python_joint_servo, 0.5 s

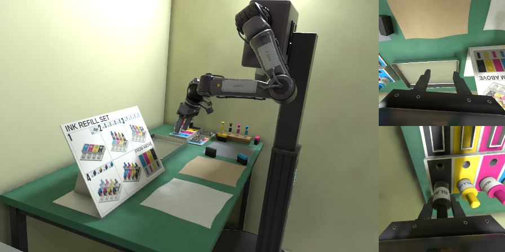R joints 6 2 11 79 -14 -67 -3, 537 -280 97, 30 3 -95, -9 100 0, 39. L joints -39 14 10 127 -40 -62 39, 320 252 171, 34 -3 -94, 8 100 0, 55. Torso joints 944. Base. Camera -248 1350 499, 42 -87 -25, -89 -45 9
right.servo_j([0.100, 0.026, 0.186, 1.378, -0.240, -1.169, -0.046])
right.gripper.move(0.039)
left.servo_j([-0.673, 0.245, 0.178, 2.209, -0.705, -1.083, 0.683])
left.gripper.move(0.055)
torso.move(0.944)
base.move(0.000, 0.000, 0.000)

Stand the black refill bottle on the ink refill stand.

right.servo_j([0.102, 0.028, 0.179, 1.366, -0.235, -1.159, -0.045])
right.gripper.move(0.033)
